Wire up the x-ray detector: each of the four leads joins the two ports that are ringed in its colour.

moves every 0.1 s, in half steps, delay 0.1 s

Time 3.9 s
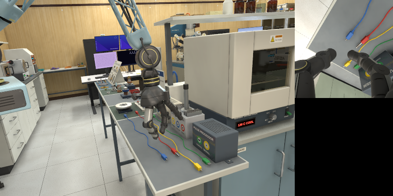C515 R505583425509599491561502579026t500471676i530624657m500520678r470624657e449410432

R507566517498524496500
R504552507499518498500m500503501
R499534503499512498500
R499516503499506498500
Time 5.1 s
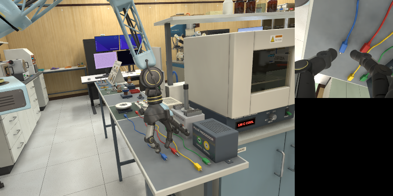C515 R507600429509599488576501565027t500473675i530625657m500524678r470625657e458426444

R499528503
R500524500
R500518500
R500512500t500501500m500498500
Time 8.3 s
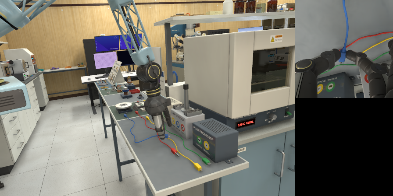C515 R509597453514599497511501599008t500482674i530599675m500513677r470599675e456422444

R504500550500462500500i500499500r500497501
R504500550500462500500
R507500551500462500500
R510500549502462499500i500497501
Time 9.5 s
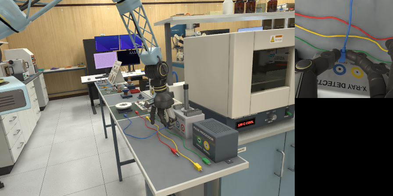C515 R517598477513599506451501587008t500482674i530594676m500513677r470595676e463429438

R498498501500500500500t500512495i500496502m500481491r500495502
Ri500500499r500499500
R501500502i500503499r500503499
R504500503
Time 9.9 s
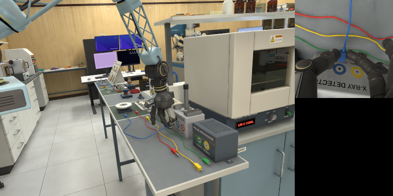C515 R517598477513599506451501587009t500481675i530590678m500514677r470589678e463429438

R506500503500502500500i500503499m500480491r500503499
R509500504
R509498504500504500500
R510498506
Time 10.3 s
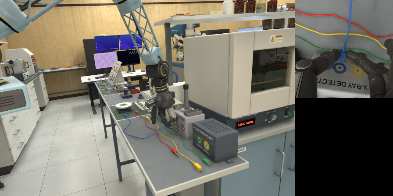C515 R518598477513599506452501587009t500481675i530593677m500514677r470593677e463430438

R510498506500502500500
R507500505500502500500
R506500503500504500500
R508500502
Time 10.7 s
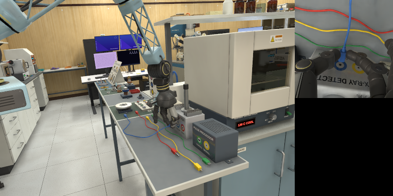C515 R521597479514599506453501588009t500481675i530594677m500514677r470593677e463430439

R509500504i500501500r500502499
R508500502
hold
R503498501
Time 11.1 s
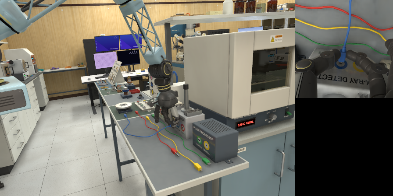C515 R522598479513599505455501589009t500481675i530595677m500514677r470594677e464431439

R504498503
R505500502
R505500502t500515494m500475488
R506500503t500518492m500471485
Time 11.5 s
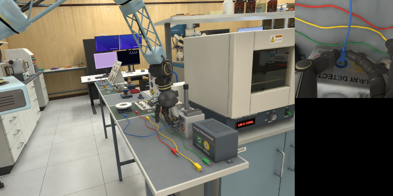C515 R522597479513599505455501589009t500481674i530595677m500514677r470595676e464432439

R507500505t500521490m500467481
R509500504t500524488m500463478
R510500506t500527487m500459475
R500500500500500500500t500528486m500457473
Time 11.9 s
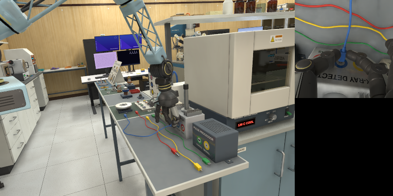C515 R523597480513599505455501589008t500482674i530595677m500513677r470595676e464432439

hold
hold
hold
hold
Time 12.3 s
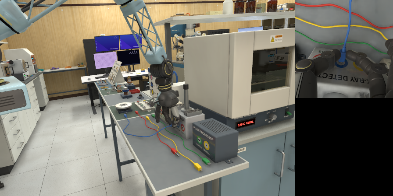C515 R523597480513599505455501589008t500482674i530595677m500513677r470595676e464432439

hold
R500500500t500526487i500499500m500459475r500499500
R503500501499498498500t500521490i500496502m500466481r500494502
R506500503t500516494i500494502m500473487r500492503
R512500505t500513495m500478490r500495502
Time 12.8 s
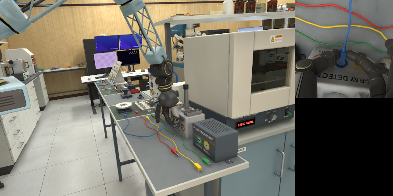C515 R523597480514599505454502589008t500482674i530593677m500513677r470593677e464432439

R514502506t500516494i500499500m500474487r500501500
R519502506t500520491i500503499m500469483r500504499
R520500507t500523490i500504498m500465480r500505498
R523500508t500526487i500504498m500461476
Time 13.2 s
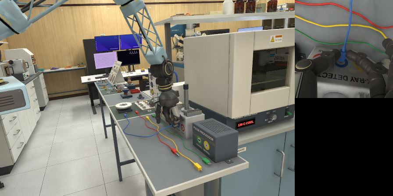C515 R524598480513599505454502589009t500481674i530590678m500513677r470590678e464432440

R518502508t500528486m500457473
R518500508r500501499
R522500511
hold
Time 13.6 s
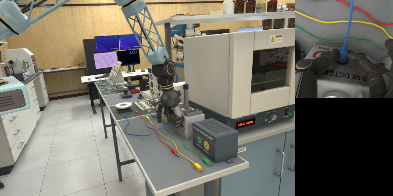C515 R526598480514599505453502588008t500482674i530594676m500513677r470593677e465434439

hold
hold
hold
hold
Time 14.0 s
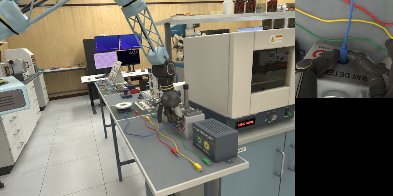C515 R526598480515599506452502588008t500482674i530594676m500513677r470594676e465434439

hold
R514498509
R511498508499502503500
R506498506500500504500
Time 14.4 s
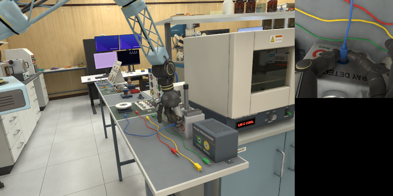C515 R526598480515599506452502588008t500482674i530594676m500513677r470594676e465434439

R501498506500498504500
R500500504499496503500
R501500506500494500500
R507500508
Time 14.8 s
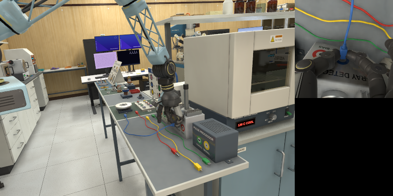C515 R526598480514599506449502586008t500482674i530594676m500513677r470594676e466434438

R510500510
R516500512501498502500
R518500513
R521500514
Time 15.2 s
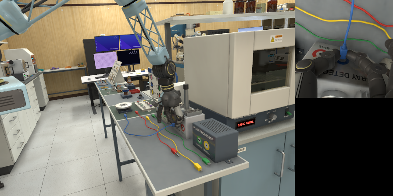C515 R526598480514599506449502586008t500482674i530594676m500513677r470594676e466434437

R526500515
R529500516
R503502501500500500500
hold
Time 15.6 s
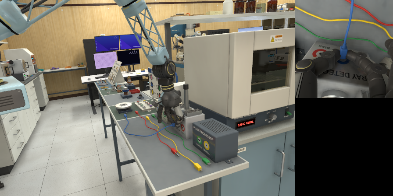C515 R527598480515599506450502586008t500482674i530594676m500513677r470595676e466434438

hold
hold
hold
hold
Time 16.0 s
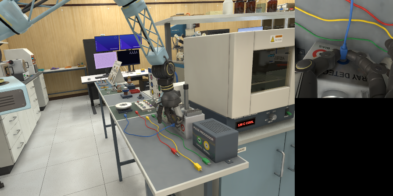C515 R526598480515599506450503587008t500482674i530594676m500513677r470595676e465433439

hold
hold
R501500502t500520491m500468482
R498500501t500506498m500490496r500500501
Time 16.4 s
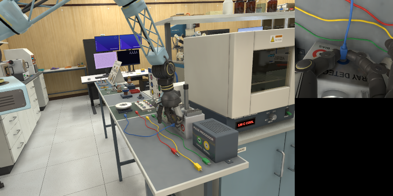C515 R526598480515599506450503587008t500482674i530594676m500513677r470595676e465433439

Rt500499500m500500501r500501500
R497502499m500501500r500499500
R496504497r500500499
R494506497t500503499i500530481m500490496r500529482
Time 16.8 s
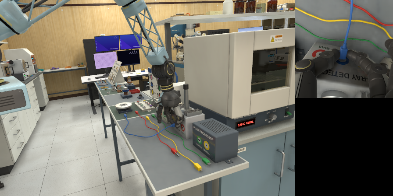C515 R526598480515599506450503587012t500480675i530594676m500515678r470595676e465433439

R489506497502500504500t500514495i500524486m500473488r500524487
R489504497t500517494i500508496m500471486r500506497
R491504496t500519492i500492505m500471485r500495504
Rt500523490i500492505m500466481r500494505
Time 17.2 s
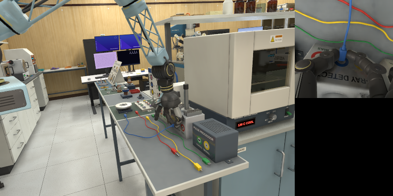C515 R525599480514599507450501587009t500480675i530615664m500512677r470616664e466434437

Rt500526487i500492505m500462477r500494504
Rt500530485i500492505m500458473r500497502
Rt500533482i500492505m500454468r500497502
Rt500534481i500492504m500452465r500497502
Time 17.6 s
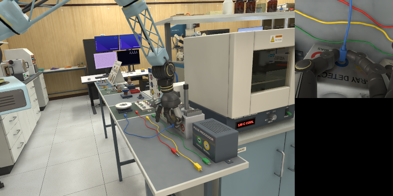C515 R525599480514599507450501587008t500481674i530604672m500512677r470608670e466434437

Rm500452466
Ri500496502
hold
hold
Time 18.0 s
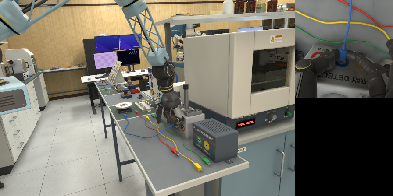C515 R525599480514599507450501587008t500481674i530596676m500512677r470606672e466434437

R493502499500498500500
R497500504500496500500t500531484i500498500m500454469r500499500
R500498504500494500500t500526487i500496501m500460475r500497501
R499498503500494500500t500521491i500493503m500467482r500494503
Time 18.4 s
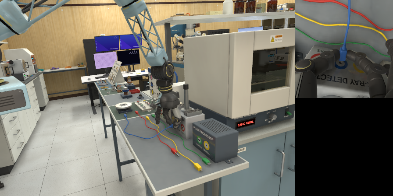C515 R524599480513599507449501586008t500481674i530595677m500512677r470605672e466434437

R502498504t500516493i500494502m500474487r500492504
R506500503t500515494i500498501m500477489
R511500503i500503499
R514500506t500519492i500505498m500471485
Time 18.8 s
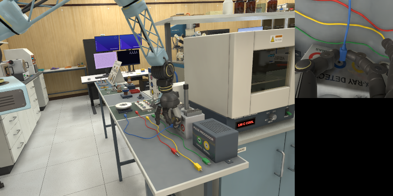C515 R524599481513599507446501584009t500481674i530588679m500513677r470597676e466434437

R517498507t500522490i500504498m500466481r500499500
R518500508t500525488i500503499m500461477
R520496507t500528485i500502499m500457472
R522498506t500531483m500453467r500499500
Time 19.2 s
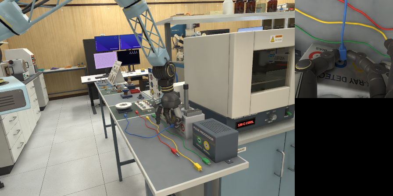C515 R525599481512599507446501584008t500481674i530593677m500513677r470595676e467435436

R525498509t500532483m500450464
R528496510
R532496512
R503502501500500500500
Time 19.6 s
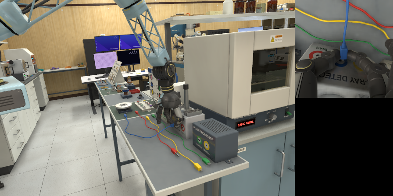C515 R526600481513599507448501585007t500483673i530594676m500513677r470594676e467436437

hold
hold
hold
hold
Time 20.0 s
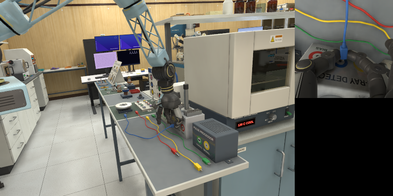C515 R526600481514599506449502586007t500483674i530594676m500513677r470594676e466435438

hold
hold
Rt500529484m500452466
R503498501t500515494m500474487
R500498500t500499500m500499500
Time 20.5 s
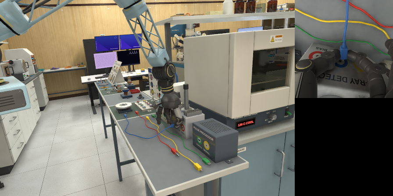C515 R526600481514599506448502586007t500483673i530594676m500513677r470594676e467435438

Rm500499500
Rm500500499
Rt500500499
Rt500499500m500500499
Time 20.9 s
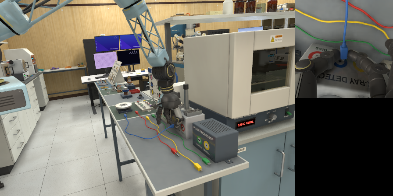C515 R525600481514599507448501586012t500481674i530594676m500516678r470594676e466435438

Rt500497500m500501500
R501500497501500502500t500496500m500501500
R491500491501506502500
R479500486501514502500t500497500
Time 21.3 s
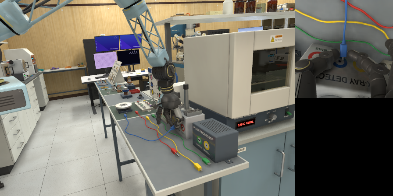C515 R525600481513599507449501586016t500478674i530594676m500517678r470594676e467435437

R466500484501520502500i500507497m500502500r500507497
R465500482501520502500t500499501i500516491m500504500r500519490
R477502487501512502500i500517491m500504500r500520489
R493500495t500500502i500516490r500516489
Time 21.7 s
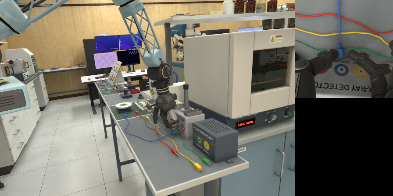C515 R519600478513599506460500592020t500476674i530604671m500520678r470607671e464432439

Ri500513491r500511491
Rt500500501i500512491r500509492
Rt500498500m500502500r500507494
R504500500500494500500i500504496
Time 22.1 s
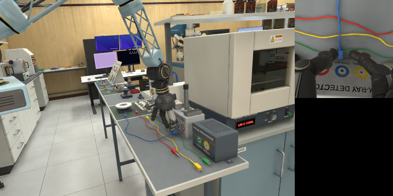C515 R519600477513599506461499592022t500476676i530622659m500522678r470621660e464432439

R508502498499486498500i500501499r500502498
R512506498499478498500i500502498
R513508500500472500500r500501499
R513512500500468500500
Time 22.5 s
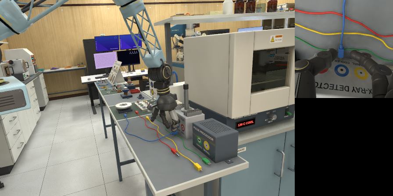C515 R521601477513599507450500587026t500474676i530622659m500523678r470624657e465433437

R512516498500470500500
R508520498499482498500
R504520500500492500500
R500518500500498500500
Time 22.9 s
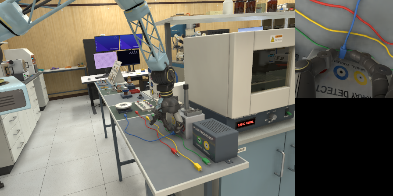C515 R523605477512599509436501577026t500474676i530623659m500523678r470624657e469437432

R501512497t500501500i500502498m500498500
R500506500t500504500m500495500
hold
R500502500t500504500i500502498m500495500
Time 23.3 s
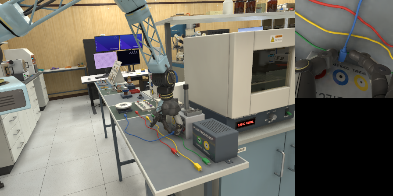C515 R523607477512599509436501577021t500476676i530622659m500521678r470624657e471439432

Rt500504500m500495500
Rt500504500m500495500
R500500500t500504500m500495500
Rt500505498m500491496r500499501
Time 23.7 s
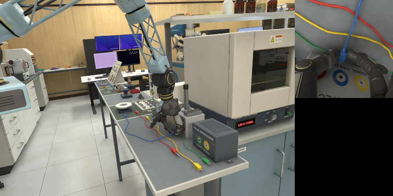C515 R523607477512599509436501577013t500480676i530622660m500516679r470624657e471440432

Rt500516493i500499500m500473487r500497503
Rt500529486i500496503m500457474r500494505
Rt500532483i500493505m500454470r500492506
Rt500531484i500494504r500492506
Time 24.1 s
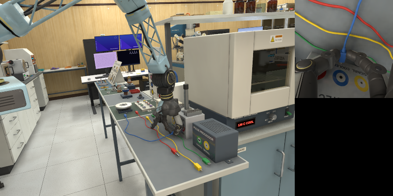C515 R523607477512599509436501577008t500482675i530615665m500513677r470620660e471440432

Ri500497502r500492506
Ri500499500r500492505
R497494499500504500500r500492505
R493486499500510500500r500492505
